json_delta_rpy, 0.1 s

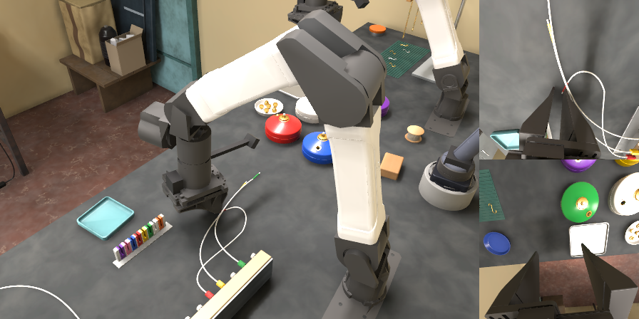R 399 -291 119, -9 5 -100, 4 100 4, 75. L 365 290 15, 4 4 -100, -91 42 -2, 17. Camera 14 746 625, 41 -64 -65, -84 -54 0

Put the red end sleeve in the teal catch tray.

{"left": {"position": {"x": -2.1, "y": -2.9, "z": 0.0}, "rotation": {"roll": 0.1, "pitch": -0.1, "yaw": -2.4}}}
